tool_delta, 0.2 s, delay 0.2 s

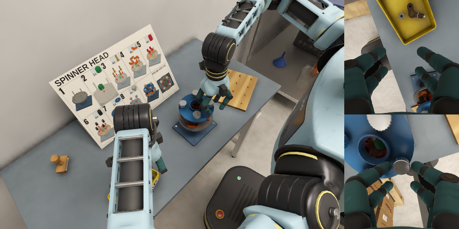R 108 577 428, 3 100 -8, 92 0 40, 29, tips 18 -23 131, 19 22 131, -19 23 131, -19 -22 131. L -90 565 223, 0 100 0, -50 0 86, 46, tips 19 31 131, 19 -31 131, -19 -32 131, -19 31 131. Base. Camera 739, -4 82 56, 100 5 0

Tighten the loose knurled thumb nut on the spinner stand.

R500501500499500492501t501501500i500500500m500500500r500501499 L500500500500500500499t500500500i500500500m500500500r500500500 B500500500
